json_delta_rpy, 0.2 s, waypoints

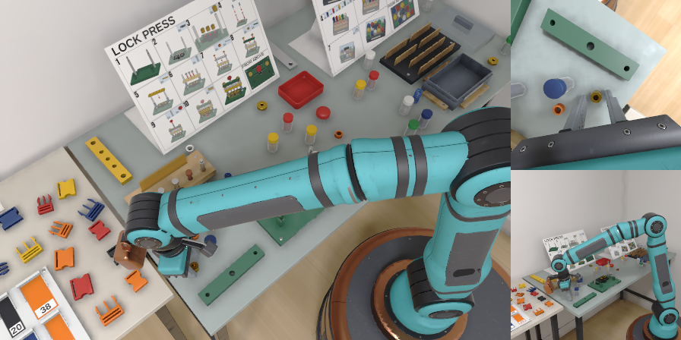R 588 295 24, -19 -9 -98, -43 90 0, 33. Camera 304 525 949, 26 -47 -84, -88 -48 0

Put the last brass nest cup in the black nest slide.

{"arm": {"position": {"x": 0.2, "y": 0.0, "z": 0.2}, "rotation": {"roll": -0.1, "pitch": 0.1, "yaw": -0.5}, "grip": 0.00}}
